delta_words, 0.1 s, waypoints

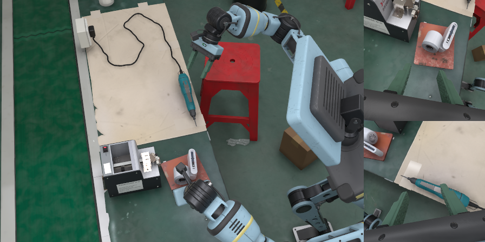R 24 1249 1190, -39 82 -41, -73 0 68, 60. L -16 1283 704, -18 82 54, 95 0 31, 50. Camera 1416, -2 79 61, 100 3 0

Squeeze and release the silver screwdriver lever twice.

done
